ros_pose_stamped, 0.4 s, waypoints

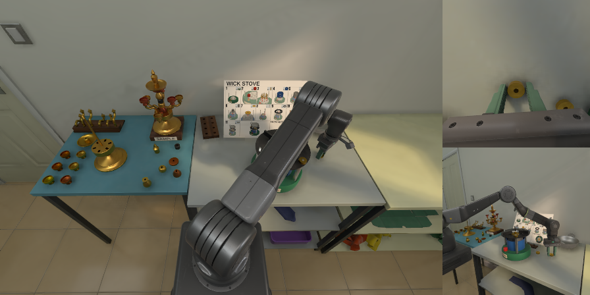R 560 -505 795, 0 0 -100, -63 77 0, 35. Base. Head 0 48. Camera -89 -3 1575, 67 0 -75, 0 -100 0
pose: {position: {x: 0.5602, y: -0.5045, z: 0.7955}, orientation: {x: 0.337, y: -0.942, z: -0.002, w: 0.001}}
gripper: {position: 0.0349}
base: {forward: 0.0000, left: 0.0000, turn_left: 0.000}
head: {pan: 0.001, tilt: 0.839}

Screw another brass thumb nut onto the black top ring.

pose: {position: {x: 0.5602, y: -0.5042, z: 0.7961}, orientation: {x: 0.337, y: -0.942, z: -0.002, w: 0.001}}
gripper: {position: 0.0269}
base: {forward: 0.0000, left: -0.0001, turn_left: 0.000}
head: {pan: 0.002, tilt: 0.836}
